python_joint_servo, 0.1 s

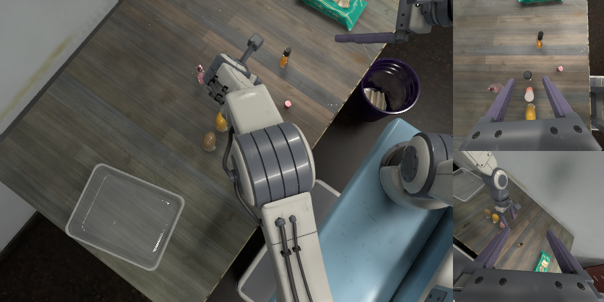R joints 59 -17 142 60 55 45, 558 -313 1181, 73 17 -67, 49 -81 32, 80. L joints -37 55 87 43 26 96, 687 -219 891, 5 -42 -90, -100 -10 -1, 60. Torso joints 758. Camera 511 107 1804, 11 -16 -98, -81 -59 0
right.servo_j([1.030, -0.292, 2.481, 1.048, 0.961, 0.792])
right.gripper.move(0.080)
left.servo_j([-0.652, 0.956, 1.522, 0.757, 0.462, 1.667])
left.gripper.move(0.060)
torso.move(0.758)

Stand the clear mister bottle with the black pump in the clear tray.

right.servo_j([1.031, -0.291, 2.481, 1.048, 0.962, 0.791])
left.servo_j([-0.669, 1.026, 1.408, 0.694, 0.509, 1.732])
